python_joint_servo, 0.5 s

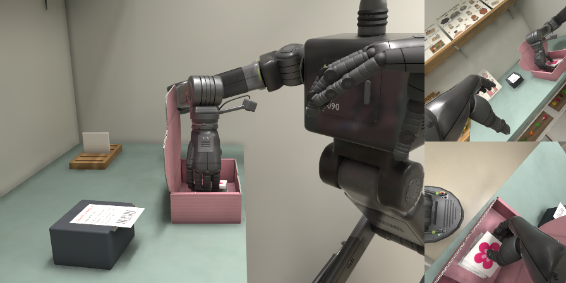R joints 71 44 -67 119 74 -94 16, 376 -157 854, -28 -38 -88, 52 71 -47, 25, tips 15 27 125, 21 67 126, 4 66 125, -12 70 121, -28 69 109. L joints 82 73 -51 99 125 -64 -35, 479 278 1094, 21 -37 -91, -46 78 -42, 93, tips 15 7 124, 21 -101 126, 4 -101 126, -13 -101 121, -28 -100 105. Torso joints 234. Base. Camera 870 524 1200, -57 -78 -28, -81 59 -1
right.servo_j([1.238, 0.769, -1.174, 2.077, 1.297, -1.642, 0.274])
right.gripper.move(0.025)
right.move_thumb(0.015, 0.027, 0.125)
right.move_index(0.021, 0.067, 0.126)
right.move_middle(0.004, 0.066, 0.125)
right.move_ring(-0.012, 0.070, 0.121)
right.move_little(-0.028, 0.069, 0.109)
left.servo_j([1.428, 1.281, -0.898, 1.731, 2.180, -1.111, -0.617])
left.gripper.move(0.093)
left.move_thumb(0.015, 0.007, 0.124)
left.move_index(0.021, -0.101, 0.126)
left.move_middle(0.004, -0.101, 0.126)
left.move_ring(-0.013, -0.101, 0.121)
left.move_little(-0.028, -0.100, 0.105)
torso.move(0.234)
base.move(0.000, 0.000, 0.000)

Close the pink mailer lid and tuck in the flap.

right.servo_j([1.249, 0.786, -1.089, 2.118, 1.316, -1.571, 0.292])
right.move_thumb(0.015, 0.026, 0.125)
right.move_middle(0.004, 0.065, 0.125)
right.move_ring(-0.012, 0.068, 0.121)
right.move_little(-0.029, 0.068, 0.109)
left.servo_j([1.428, 1.282, -0.898, 1.733, 2.180, -1.110, -0.616])
left.move_thumb(0.015, 0.007, 0.125)
left.move_ring(-0.013, -0.102, 0.121)
